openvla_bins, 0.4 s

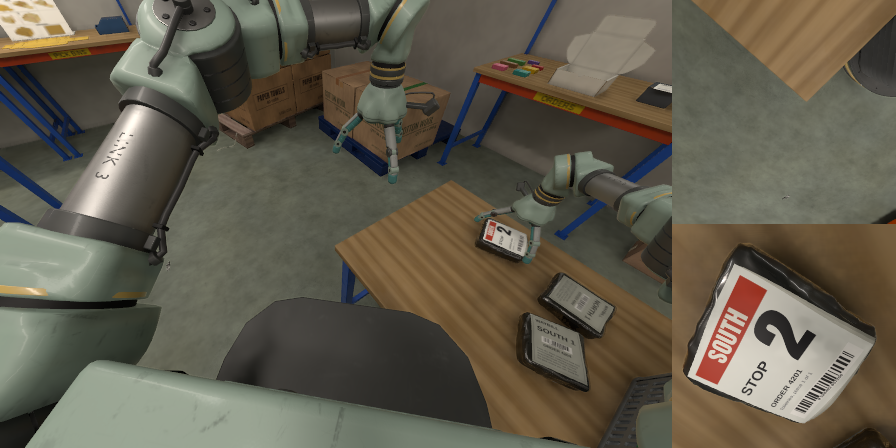R 541 30 695, 0 64 77, 83 42 -36, 142, tips 0 -98 137, 85 49 136, -85 49 136. L 90 -158 516, 1 64 77, 28 74 -62, 142, tips 0 91 141, 79 -46 141, -79 -46 141. Base. Camera 1312, 0 -64 -77

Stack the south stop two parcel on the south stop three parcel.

129 139 141 128 128 128 255 128 142 136 117 122 136 139 121 136 128 128 128 128 128 128 254 128 128 128 128 128 128 128 128 128 128 128 128
